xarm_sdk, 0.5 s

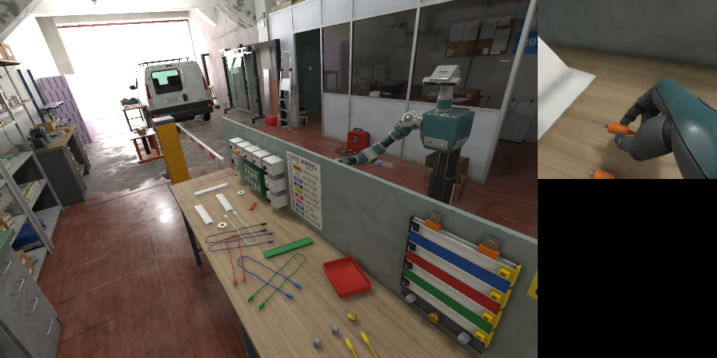R 633 -197 929, -4 63 -78, 100 3 -3, 3, tips 15 34 124, 16 58 126, 6 44 64, -10 41 57, -22 41 52. Base. Camera 1619 817 1763, -41 -80 -44, -86 50 -11
arm.set_servo_cartesian([633.0, -197.2, 928.7, -177.7, -39.1, 90.1])
arm.set_gripper_position(24)
arm.move_thumb(15.1, 33.7, 124.2)
arm.move_index(16.4, 58.4, 125.9)
arm.move_middle(6.5, 44.3, 63.8)
arm.move_ring(-9.6, 40.9, 57.1)
arm.move_little(-21.6, 40.6, 51.8)
base.move(0.0, 0.0, 0.0)

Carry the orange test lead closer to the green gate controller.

arm.set_servo_cartesian([624.1, -194.5, 1070.2, -187.6, -63.2, 97.7])
arm.set_gripper_position(1)
arm.move_thumb(17.0, 48.6, 119.2)
arm.move_index(18.1, 44.0, 120.3)
arm.move_middle(6.5, 45.0, 62.6)
arm.move_ring(-10.6, 41.9, 56.1)
arm.move_little(-21.4, 41.2, 51.5)
base.move(0.0, -0.2, 0.0)
